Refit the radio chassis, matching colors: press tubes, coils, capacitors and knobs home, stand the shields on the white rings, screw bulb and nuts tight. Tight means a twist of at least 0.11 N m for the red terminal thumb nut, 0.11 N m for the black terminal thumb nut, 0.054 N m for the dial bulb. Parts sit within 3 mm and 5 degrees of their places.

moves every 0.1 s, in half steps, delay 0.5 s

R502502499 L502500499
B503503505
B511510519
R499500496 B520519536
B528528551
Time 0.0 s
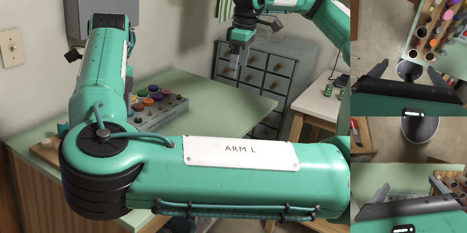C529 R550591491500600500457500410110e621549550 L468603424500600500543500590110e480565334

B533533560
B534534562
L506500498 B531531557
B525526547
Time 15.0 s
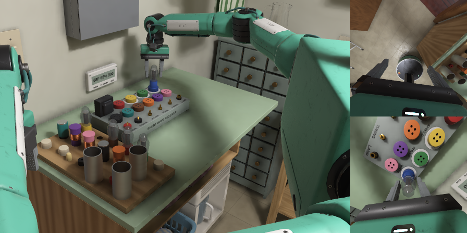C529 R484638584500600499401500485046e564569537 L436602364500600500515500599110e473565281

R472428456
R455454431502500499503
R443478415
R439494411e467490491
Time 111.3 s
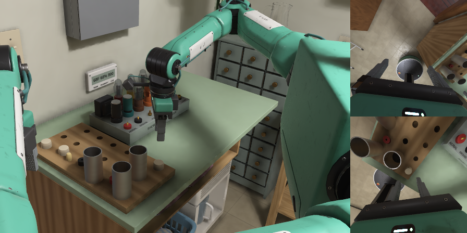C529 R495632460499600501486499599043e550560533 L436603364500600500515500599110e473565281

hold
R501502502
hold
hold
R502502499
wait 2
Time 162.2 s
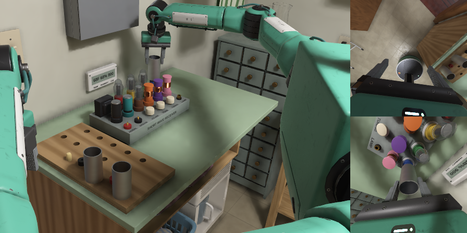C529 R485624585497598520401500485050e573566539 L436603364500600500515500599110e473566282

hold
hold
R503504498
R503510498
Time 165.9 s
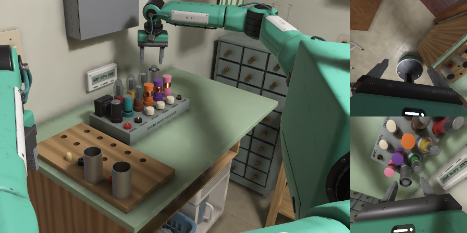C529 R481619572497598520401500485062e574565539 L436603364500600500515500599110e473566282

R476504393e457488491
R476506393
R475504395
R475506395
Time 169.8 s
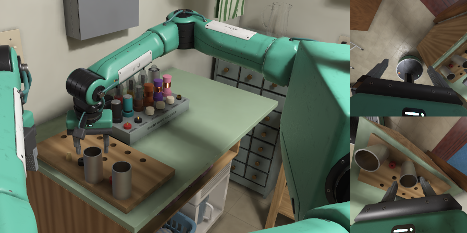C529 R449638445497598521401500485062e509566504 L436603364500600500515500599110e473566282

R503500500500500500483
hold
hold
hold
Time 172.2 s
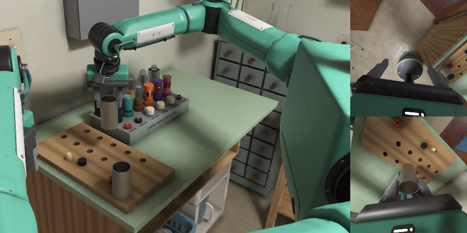C529 R456618480497598520401500485050e533558524 L436603364500600500515500599110e473566281

R523474599500500500500
R521474601
R521474601
R522474598
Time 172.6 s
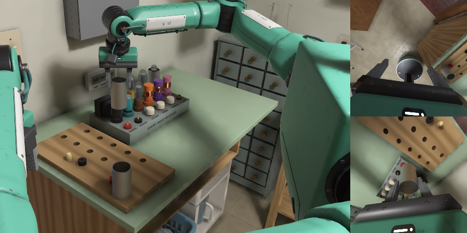C529 R461612503497598520401500485050e547558531 L436603364500600500515500599110e473566282

R523474599e525494506
R523474599
R521474601
R520482599
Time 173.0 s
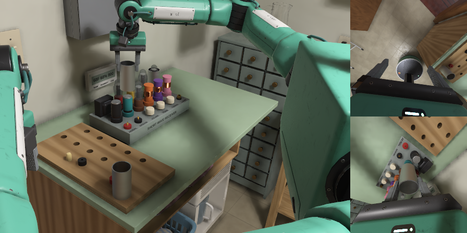C529 R465606525497598520401500485050e558559535 L436603364500600500515500599110e473566282

R521492593
R518504580
R514522553
R507538525
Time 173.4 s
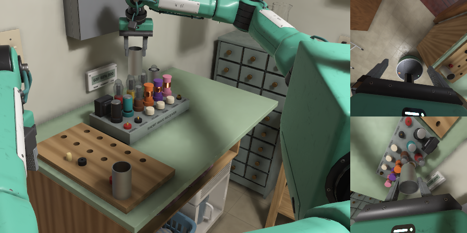C529 R469600547497598519401500485050e564559537 L436603364500600500515500599110e473566282

R503536507
R503524500
R502512499
hold
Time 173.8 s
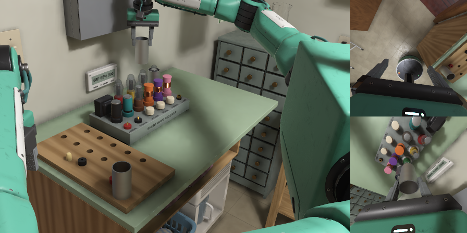C529 R473599568497598519401500485050e565559537 L436603364500600500515500599110e473566282

hold
hold
hold
R502498496
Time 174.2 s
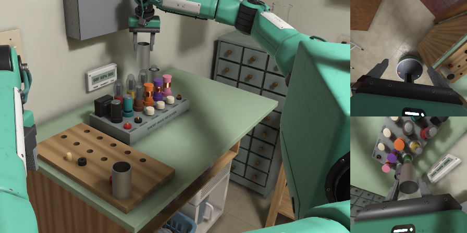C529 R474606571497598520401500485050e566561537 L436603364500600500515500599110e473566282

hold
R502498496
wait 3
R503516498
R503534498
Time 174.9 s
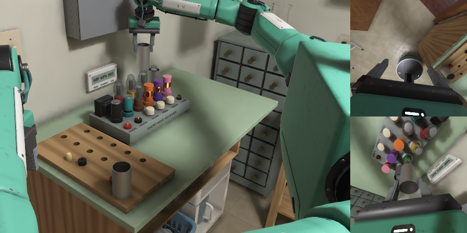C529 R474606571497598520401500485050e566562537 L436603364500600500515500599110e473566282

R503550498
R502560499e500504500
R502564499e500508500
R503560498e496512501
R503554498
R502544499
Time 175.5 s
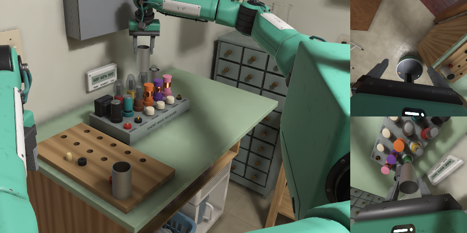C529 R474609571497598520401500486050e566563538 L436603364500600500515500599110e473566282

R503532498
R503522498
R502510499
R502504499
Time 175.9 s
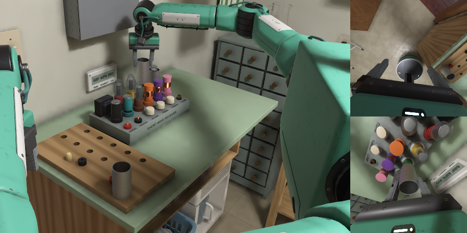C529 R474623571497598520401500486050e566565538 L436603364500600500515500599110e473566282

hold
hold
R502504496
R500508497
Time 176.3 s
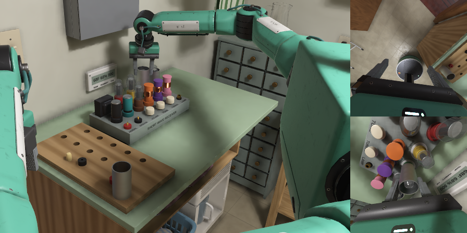C529 R474630571497598520401500485050e566566538 L436603364500600500515500599110e473566282

R502512499
R502510499
hold
hold
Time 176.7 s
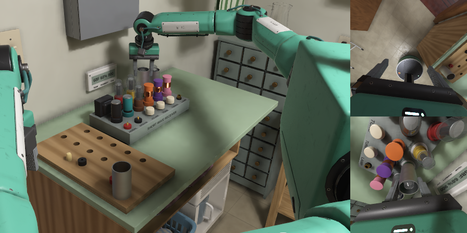C529 R474631571497598520401500485050e566567538 L436603364500600500515500599110e473566282

R503500498
hold
hold
hold
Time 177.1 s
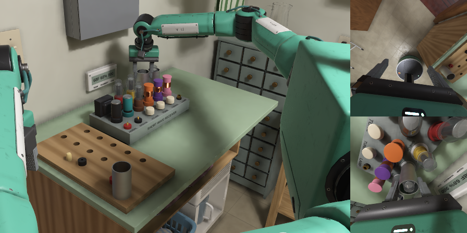C529 R474633571497598520401500485050e566567538 L436603364500600500515500599110e473566282

R502506499
R502512499
R502514499
R502514499
hold
R502502496
hold
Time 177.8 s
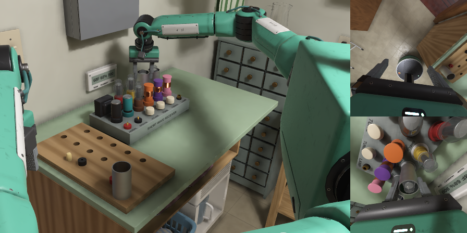C529 R474634571497598520401500485050e566567538 L436603364500600500515500599110e473566282

hold
hold
R502500499498500501510
R500500497498500501509
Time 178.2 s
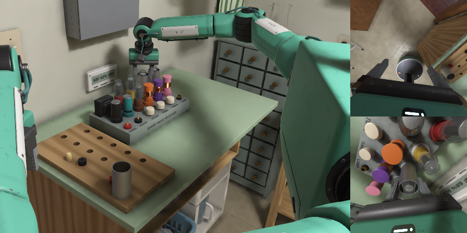C529 R474636571497598520401500485050e565568538 L436603364500600500515500599110e473566282

hold
hold
hold
hold
R502476499
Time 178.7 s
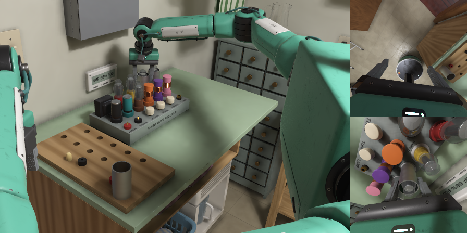C529 R474636571497598520401500485060e565568538 L436603364500600500515500599110e473566282

R502450496
R502426480
R502420460
R499438429
R500464400500500500503
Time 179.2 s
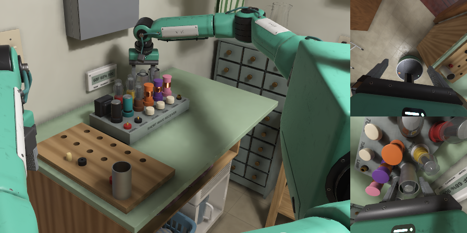C529 R474636571497598520401500485059e565568538 L436603364500600500515500599110e473566282

R500486388497500500500e500492500
R500500385494500499500e493488498
R500506385493500498500e488492497
R499508383493500498500
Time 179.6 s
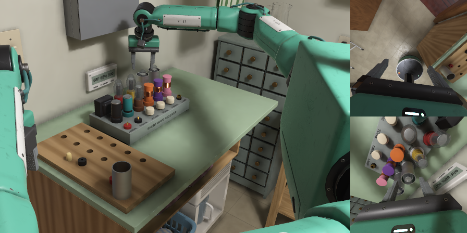C529 R474620565496598520401499485059e568565538 L436602364500600500515500599110e473566282

R499508383493500498500
R499508383493500498500
R499506383492500499500
R499508383
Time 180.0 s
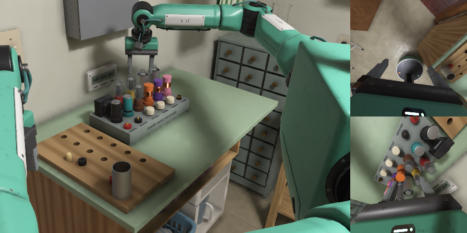C529 R474618541497598518401499485062e569563538 L436603364500600500515500599110e473566282

R500508385494500499500e458494490
R500506385492500499500e453492486
R500506385492500499500e448492483
R499506386493500498500e443492479
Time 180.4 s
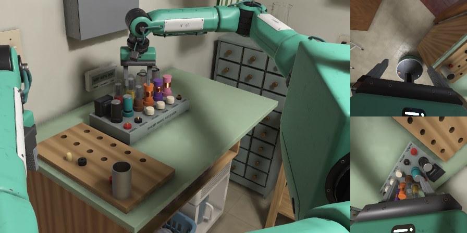C529 R473619517498599514401500485062e564563537 L436603364500600500515500599110e473566282

R499506386494500499500e440492476
R500508385493500501500e435494470
R499506386493500501500
R500506385493500498500
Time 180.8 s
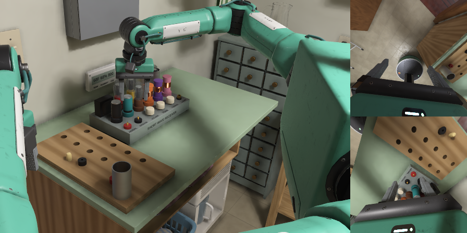C529 R473620492499600509401500485062e555562535 L436603364500600500515500599110e473566282

R500508385493500498500
R498510389494500499500
R499514396e430496448
R500522408
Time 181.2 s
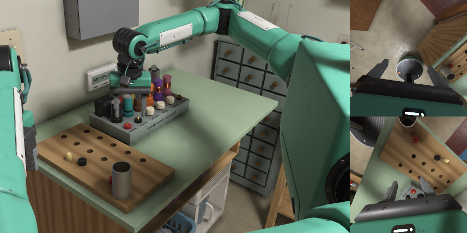C529 R472622467499600505401500486062e542560529 L436602364500600500515500599110e473566282

R502532432
R501538456
R502534480
R503526495
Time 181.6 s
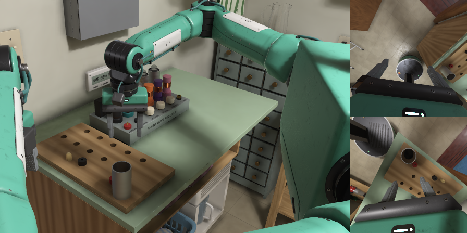C529 R472623442500600501401500486062e526561520 L436603364500600500515500599110e473566282

R503516500498498501500
hold
hold
hold
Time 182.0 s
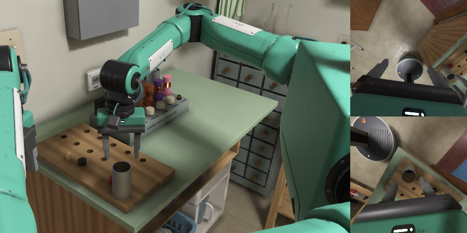C529 R471630429500600501401500486062e515562510 L436603364500600500515500599110e473566282

hold
hold
R501502502
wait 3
R502518499
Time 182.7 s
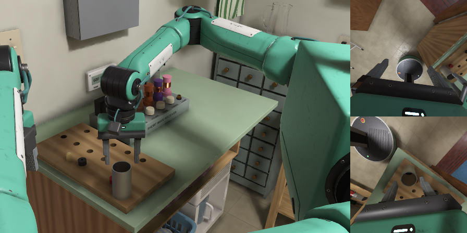C529 R471633429500600500401500485062e515564510 L436603364500600500515500599110e473566282

R502534499500502500500
R503542500
R502540499
R502530499
R503520500
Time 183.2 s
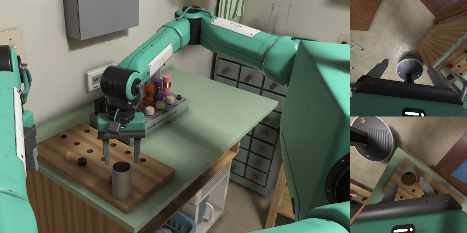C529 R471633429500600500401500485062e515564510 L436603364500600500515500599110e473566282

R503510500
hold
hold
R502502499500500500483
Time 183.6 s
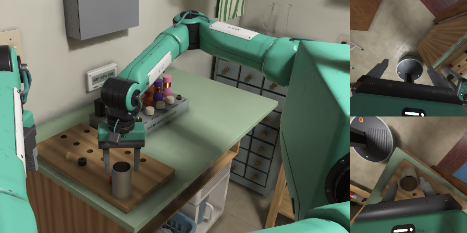C529 R471641429500600500401500486062e514568510 L436603364500600500515500599110e473566282

hold
hold
hold
hold
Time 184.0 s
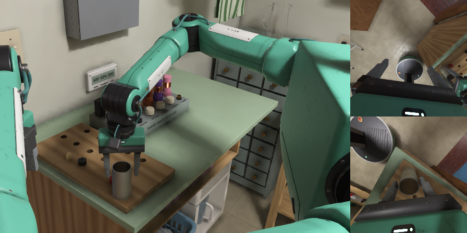C529 R471643429500600500401500486062e514570510 L436603364500600500515500599110e473566282

hold
R501476502
R501450504e505470503
R500432526e522460521
R500426551e539462533
R498432578e555470546
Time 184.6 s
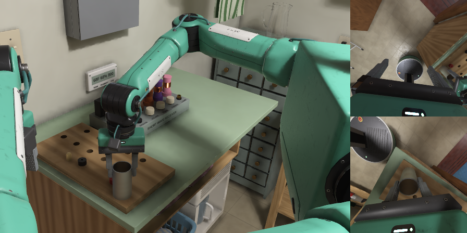C529 R471644429500600500401500486050e514570510 L436603364500600500515500599110e473566282

R499450595e567482552
R496462603
R496474608
R495472609
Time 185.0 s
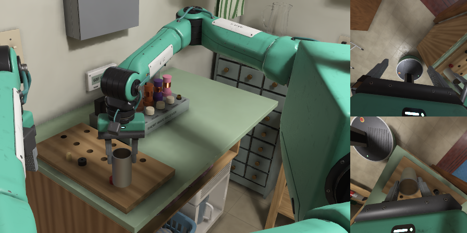C529 R471632433500600500401500486050e516565512 L436602364500600500515500599110e473566282

R495474609
R496474608e558492528
R496474608
R496474608
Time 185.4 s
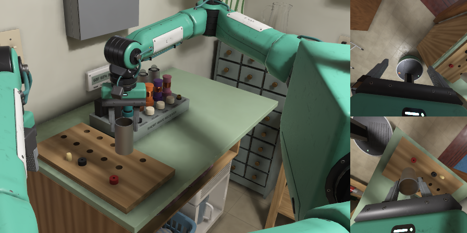C529 R470622454500600499401500486050e530560522 L436603364500600500515500599110e473566282

R495472609
R495474609
R495474606
R495474606
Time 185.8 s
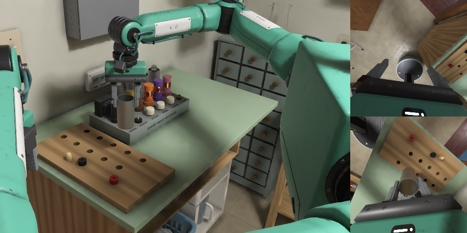C529 R469616478500600499401500486050e544560530 L436603364500600500515500599110e473566281

R495474606e519492505
R496474608e510492503
R496472608e503494500
R495476606e498490497
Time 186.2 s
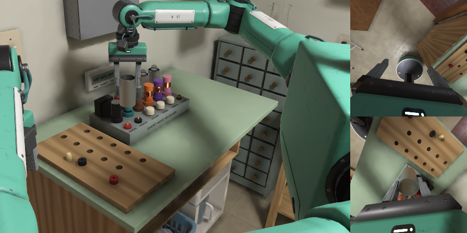C529 R467610502500600499401500486050e554560534 L436603364500600500515500599110e473566282

R495476606501498502500e489490496
R494482602
R497494592
R497516567
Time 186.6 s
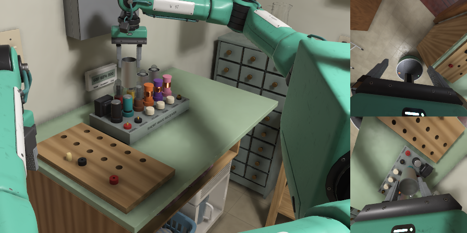C529 R466604526500600499401500486050e558559535 L436603364500600500515500599110e473566281

R497532538
R500534516
R502526503
hold
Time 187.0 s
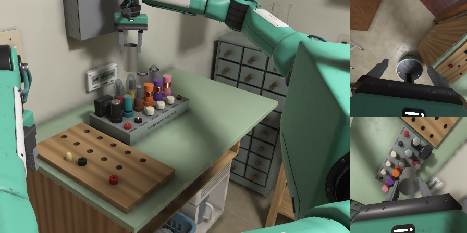C529 R464599549500600499401500485050e556558535 L436602364500600500515500599110e473566282

R502504496
hold
hold
hold
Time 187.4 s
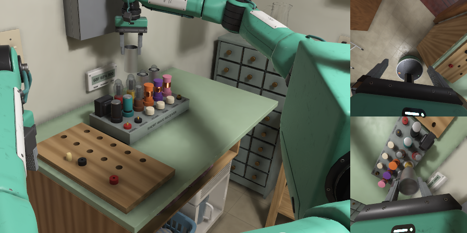C529 R464605557500600499401500485050e554560534 L436603364500600500515500599110e473566282

hold
hold
R502498496
hold
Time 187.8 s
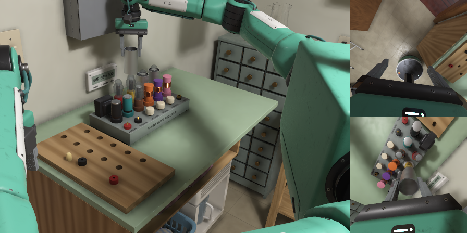C529 R464606556500600499401499485050e555560534 L436603364500600500515500599110e473566282

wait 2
R502516499
R502534499
R502550499
R502560499
R503564498
R503562498
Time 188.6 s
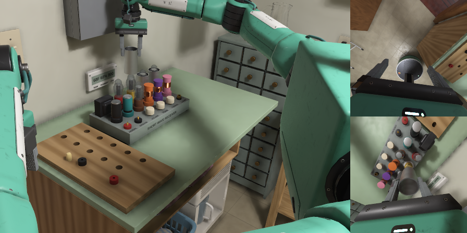C529 R464606556500600499401499485050e554560534 L436603364500600500515500599110e473566282

R503554498
R503544498
R502532499
R502520499
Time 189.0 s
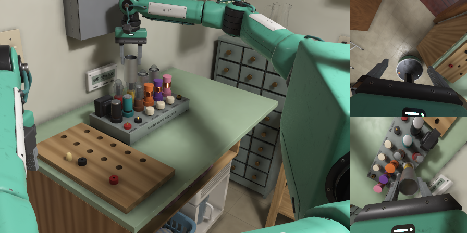C529 R464616556500600499401500485050e555563535 L436603364500600500515500599110e473566282

R502512499
hold
hold
hold
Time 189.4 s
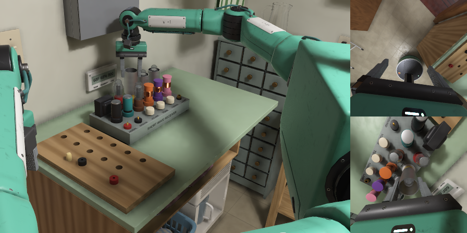C529 R464628556500600499401500485050e555567535 L436603364500600500515500599110e473566282

R502504496500502497500e492494496
R502508496
R502510496500500500500
R504510499
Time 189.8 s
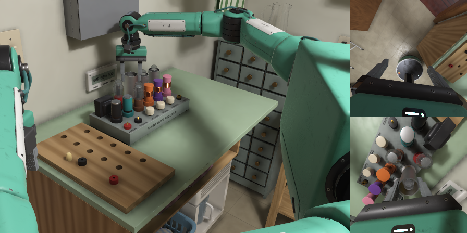C529 R464631556500600499401499485050e555568535 L436603364500600500515500599110e473566282

R503508500
hold
hold
R503504500
R503500500
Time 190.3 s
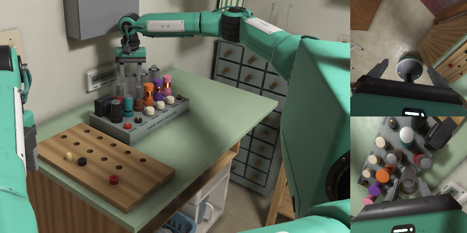C529 R464632556501600500401501485050e554568534 L436603364500600500515500599110e473566281

R504498502
R502498503
R503500500
R502504499
